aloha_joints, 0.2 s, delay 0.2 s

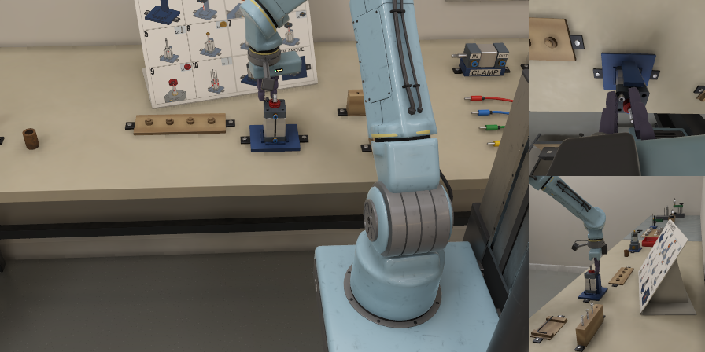R joints 84 36 25 102 -35 54 12, 260 -472 112, 0 0 -100, -97 -25 0, 16. Torso joints 533. Camera 323 706 901, -4 -75 -66, -100 5 1
[1.468, 0.633, 0.429, 1.775, -0.604, 0.943, 0.205, 0.22, 0.533]

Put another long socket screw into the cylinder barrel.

[1.508, 0.589, 0.445, 1.761, -0.596, 1.007, 0.111, 0.22, 0.533]
